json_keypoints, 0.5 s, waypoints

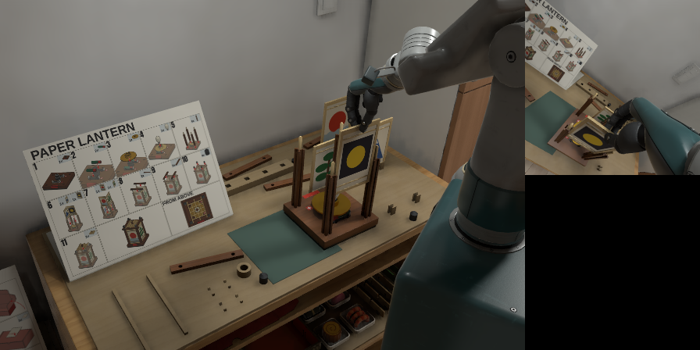R 370 -455 317, 2 0 -100, 92 -40 2, 0, tips 15 40 125, 24 55 125, 6 55 126, -10 43 56, -22 42 51. Base. Camera 28 486 881, 43 -69 -58, -85 -53 0
{"arm": {"points": [368.0, -454.9, 437.2, 360.9, -451.2, 317.0, 379.2, -459.2, 317.3], "thumb": [15.2, 39.6, 124.7], "index": [24.0, 54.6, 125.0], "middle": [6.3, 54.5, 125.7], "ring": [-9.8, 42.9, 55.9], "little": [-22.1, 41.7, 50.8]}, "base": [0.0, 0.0, 0.000]}

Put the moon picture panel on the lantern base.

{"arm": {"points": [367.9, -454.2, 381.2, 360.9, -450.4, 261.0, 379.2, -458.5, 261.4], "thumb": [16.2, 55.8, 119.2], "index": [22.2, 47.0, 122.0], "middle": [5.6, 46.4, 121.9], "ring": [-9.9, 43.1, 55.8], "little": [-21.4, 41.8, 51.4]}}
